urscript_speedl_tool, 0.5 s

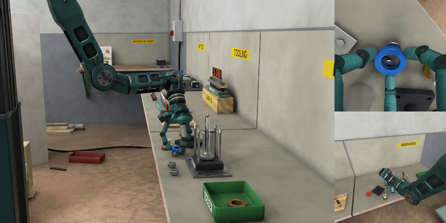R 39 399 1357, 0 100 0, -32 0 95, 47, tips 0 -31 152, 28 16 153, -27 16 153. Base. Camera 433, 0 20 98, 100 1 0

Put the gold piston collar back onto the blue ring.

speedl(in_tool([0.000, 0.000, 0.000, 0.00, 0.00, 0.00]), a=5)
rq_move(156)
set_thumb([0.000, -0.010, 0.000])
set_index([0.011, 0.007, 0.001])
set_middle([-0.011, 0.007, 0.001])
set_base([0.000, 0.000, 0.000])
